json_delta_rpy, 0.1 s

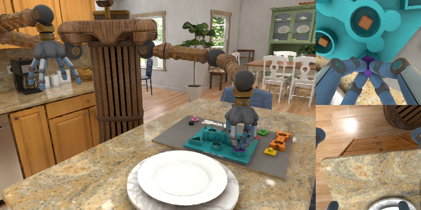R 569 -146 352, 0 0 -100, 0 100 0, 195, tips 0 -110 179, 109 0 179, 0 109 179, -109 0 179. L 690 678 77, 8 0 -100, -67 74 -5, 12, tips 0 15 179, 17 0 179, 0 -16 179, -15 0 178. Base. Camera 1551 345 543, -95 -2 -31, -1 100 -3

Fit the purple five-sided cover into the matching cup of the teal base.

{"left": {"grip": 0.00, "thumb": {"thumb_x": 0.0, "thumb_y": 5.0, "thumb_z": 2.0}, "index": {"index_x": 8.0, "index_y": 0.0, "index_z": 4.0}, "middle": {"middle_x": -1.0, "middle_y": -8.0, "middle_z": 4.0}, "ring": {"ring_x": -7.0, "ring_y": 0.0, "ring_z": 3.0}}}
